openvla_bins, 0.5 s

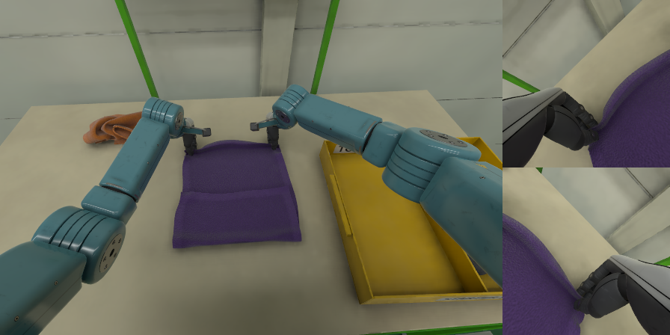R 66 -76 745, 1 69 72, -10 -72 69, 3, tips 14 33 125, 22 52 126, 4 50 126. L -182 -57 730, 0 67 74, 10 74 -67, 1, tips 15 -34 125, 24 -50 126, 4 -50 126. Base. Head -5 52. Camera 554, 0 -62 -79

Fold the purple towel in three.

129 125 109 136 127 128 0 129 134 125 127 124 126 128 126 127 128 125 111 134 128 128 0 128 128 128 128 128 128 128 128 128 128 128 128 128 128
